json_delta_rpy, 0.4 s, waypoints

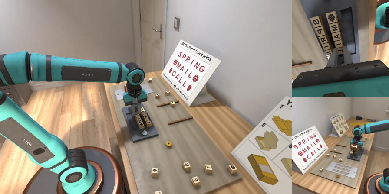R 417 128 871, 0 0 -100, -97 -24 0, 19. Camera 424 -503 1419, 6 81 -58, 100 -9 -2

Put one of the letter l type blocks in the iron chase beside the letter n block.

{"arm": {"position": {"x": -0.1, "y": -0.3, "z": -2.1}, "rotation": {"roll": 0.0, "pitch": 0.1, "yaw": 0.0}, "grip": 0.31}}
